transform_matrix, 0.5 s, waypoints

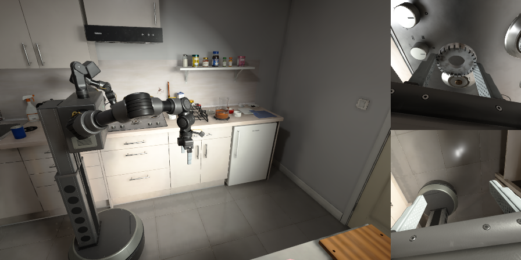R 565 -386 1077, 0 0 -100, 0 -100 0, 110. L 174 655 1010, 23 -7 -97, 28 96 0, 65. Base. Camera 324 -1237 1618, 30 87 -40, 95 -32 1
right matrix: 1.000 0.000 -0.002 0.565 0.000 -1.000 0.000 -0.386 -0.002 0.000 -1.000 1.077; gripper: 0.110
left matrix: -0.933 0.280 0.228 0.174 0.271 0.960 -0.069 0.655 -0.238 -0.003 -0.971 1.010; gripper: 0.065
base: 0.000 0.000 0.000

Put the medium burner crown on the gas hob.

right matrix: 1.000 0.000 -0.001 0.564 0.000 -1.000 0.000 -0.386 -0.001 0.000 -1.000 1.077
left matrix: -0.932 0.280 0.229 0.173 0.272 0.960 -0.069 0.655 -0.239 -0.002 -0.971 1.011; gripper: 0.055
base: 0.099 -0.001 -0.017
